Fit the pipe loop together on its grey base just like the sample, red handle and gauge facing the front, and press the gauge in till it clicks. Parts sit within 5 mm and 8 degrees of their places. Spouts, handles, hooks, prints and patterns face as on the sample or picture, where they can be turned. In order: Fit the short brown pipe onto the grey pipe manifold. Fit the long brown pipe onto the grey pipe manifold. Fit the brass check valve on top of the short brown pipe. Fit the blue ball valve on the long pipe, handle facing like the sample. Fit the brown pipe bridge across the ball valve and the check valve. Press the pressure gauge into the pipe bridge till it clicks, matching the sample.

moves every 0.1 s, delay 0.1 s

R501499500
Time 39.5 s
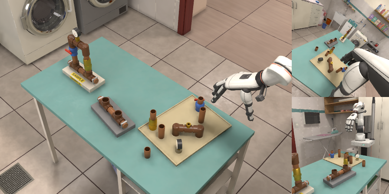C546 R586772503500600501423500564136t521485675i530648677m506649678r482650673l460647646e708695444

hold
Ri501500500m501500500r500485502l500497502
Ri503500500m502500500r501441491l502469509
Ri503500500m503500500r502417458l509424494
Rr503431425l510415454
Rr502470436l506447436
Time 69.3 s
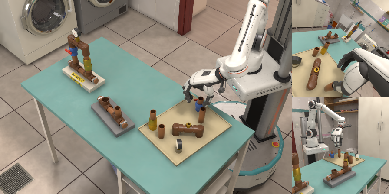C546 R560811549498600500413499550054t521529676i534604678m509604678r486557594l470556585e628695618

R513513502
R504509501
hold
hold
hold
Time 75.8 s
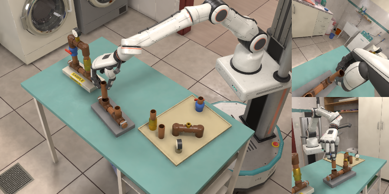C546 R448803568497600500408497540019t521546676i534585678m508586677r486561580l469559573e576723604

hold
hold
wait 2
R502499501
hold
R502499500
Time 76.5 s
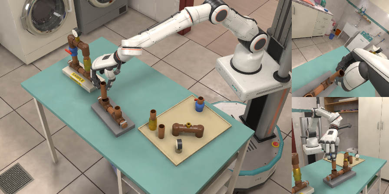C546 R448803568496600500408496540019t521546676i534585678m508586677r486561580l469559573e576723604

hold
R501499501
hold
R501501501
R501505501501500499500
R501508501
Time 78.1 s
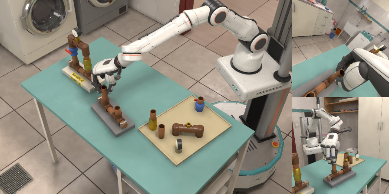C546 R448810568496600501408496540018t520546676i534584677m508587677r486561580l469559573e574725603

R503519502
hold
hold
hold
hold
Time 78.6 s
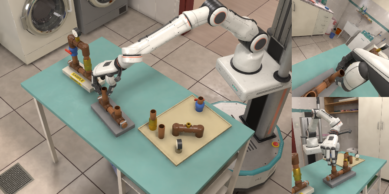C546 R448813568496600501408496540018t520546676i533584677m508586677r486561580l469559573e574725603

hold
hold
R502514502
R502516502
hold
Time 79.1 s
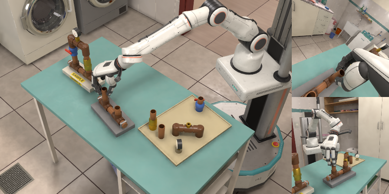C546 R448813568496600501408496540018t520546676i533584677m508586677r486561580l469559573e574725603

hold
R503515502
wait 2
R502509502t502515496i499493498m500493498
R501503502t500501500i500499500m500499500
R501501502t500499500i500501500m500501500
R501500502t500499500i500502500m500501500
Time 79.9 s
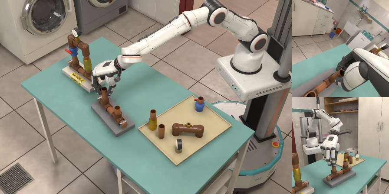C546 R448813569497600501408497540020t520545676i534585678m508587677r486561580l469559573e573726603

R501495501t500499500i500502500m500502500
R501489501t500498500i500503500m500503500
R502479500t500491500i500511500m500510500r500497504l501498503
R506472499500499500500t501486500i500516500m500515500r500496505l501496505
R516467494t501489500r500498509l501498507
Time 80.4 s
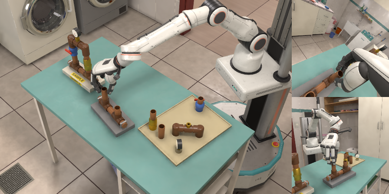C546 R448809569498600501408497540030t520540676i534591678m508592677r486560581l469559573e574725603

R527466488500498499500m501506500r500499506l500499504
R537476482500497499500l501500503
R544489479500497499500r500500503l500500502
R547501478500497499500r500500503l501500502
R548506477500497498500r500500503l500500503
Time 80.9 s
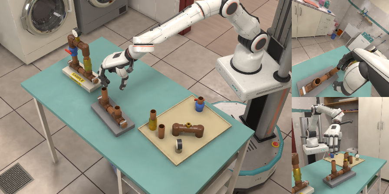C546 R464796561498600501407498536054t521529676i534604678m509604677r486557590l469556581e586713604

R548509478500497498500r500500503
R549509477500497498500l500500502
R547509478500497498500
R546511479500497498500l501500501
R543514480499497498500
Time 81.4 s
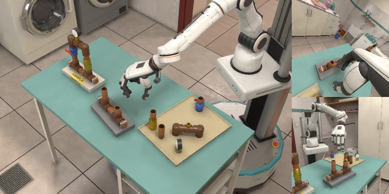C546 R489800548499600501405498531054t521529676i534604678m509604677r486557594l469556584e601705604

R538517482
R525517489500499499500
R513515495
R504509500
hold
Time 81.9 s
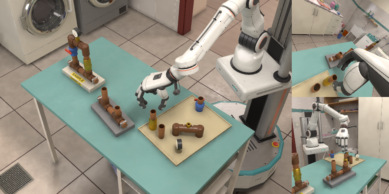C546 R506808540499600501404499528054t521529676i534604678m509604677r486557594l470556584e606703603

hold
hold
hold
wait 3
R501504501t500504500i500496500m500496500
R502511501
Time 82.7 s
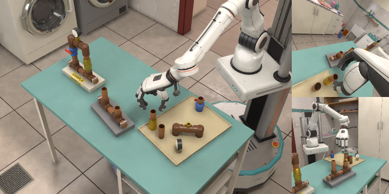C546 R506809540500600500404500528054t521529676i534604678m509604677r486557594l470556584e606704603

R502518501t500504500i500496500
R502523501i499500500m500500501
R502525501499501500500t501511498i499495499m500495499r500500497l500500498
R501523501t500499500i500501500m500500501r500499500l500500501
R501519502t501508499i500496500m500495499r500500498l500500499
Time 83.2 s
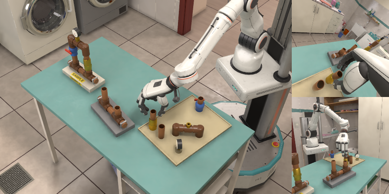C546 R506819539500600500404500528042t522536676i533599677m509600678r486557593l470556584e604706600

R500513501t499496502i500501501m500501501r500500502l500500501
R500506501t500504500i500498500m500497499r500500499l501500499
Rt499495501i500502501m500502501r500500501l501500501
Ri500501500m500501500
R501498501l500500501
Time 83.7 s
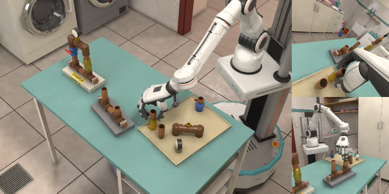C546 R506826539500600500404500529038t522538676i533597678m509597677r486557593l470555584e602707598

Rt500503500i500496500m500497500
Rt500510500i500491500m500491500
R501498501t500513500i500488500m500488500
Rt500504500i500496500m500496500
Rt501506498i500498499m500499499r500500499l500500499
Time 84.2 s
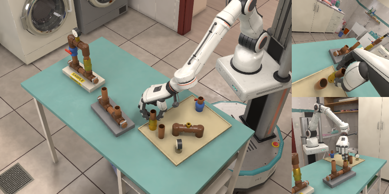C546 R506826539500600500404500529026t521543677i533590678m509590678r486557593l470555585e602707598

Rt502518494i499494497m499494496r500500496l501500496
Rt503528489i498487495m499488494
Rt503527490i498486495m499487494r500500496l501501496
Rt503527490i498485495m500485494r500500496l501501496
Rt503526491r500500496
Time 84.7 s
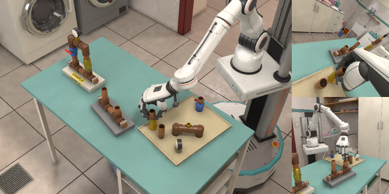C546 R506826539500600500404500529020t521548675i534588677m508590677r486557589l470556581e602707598

Rr500501496l500501497
Rr499501496l500501497
hold
Ri497486496r499501497l500501497
hold
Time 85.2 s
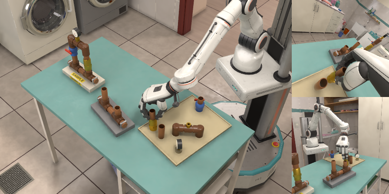C546 R507825539500600500404500529020t521547675i534588677m509589677r486557583l470558575e602707598

Rr500502498l500501498
hold
Rr500502498l500501499
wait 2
R500494501
R500487501
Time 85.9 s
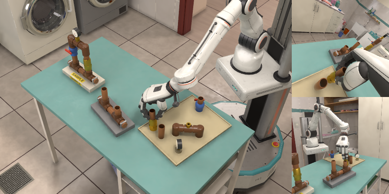C546 R507825539500600500404500529020t521547675i534588678m509589677r486560580l469560572e602707598

R499476501
R496467502500499500500
R489460503501498501500
R482458504502496501500
R474460504502495502500
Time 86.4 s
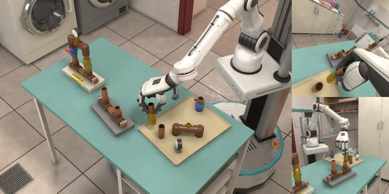C546 R504813540499600500404499527020t521547675i533588678m509589677r486560580l469560572e604705602

R468464506502495503500
R463470507502495503500
R460475508502495503500
R459479508502495503500
R458482508502495503500
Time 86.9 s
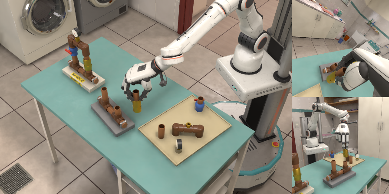C546 R486795543496600505402495518020t521547675i533588678m509589677r486560580l469560572e599706603

R462487507501497503500
R467493507500498503500
R479501505
R490507503
hold
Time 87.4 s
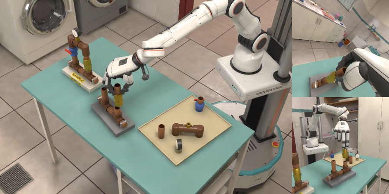C546 R467791546493599507401492512020t521547675i533588678m509589677r486560580l469560572e589713601

R500500501
hold
hold
R501503500500500501500
R500507500501500501500
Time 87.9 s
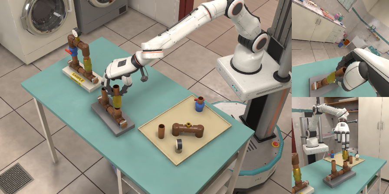C546 R466792546492599507401491512020t521547675i533588678m509589677r486560580l469560572e589713601

R500509501t504525491m499485493r499501500
R499509501501500501500
R500509501
R501508501
R501508502
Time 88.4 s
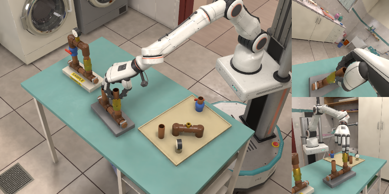C546 R465798546491599508401490512020t521547675i533588678m509589677r485561580l469560572e588714600

R501512502
R501515502i498485495
R502519502
R502520502500500499500
R502521502t504527490i497487495m499486494
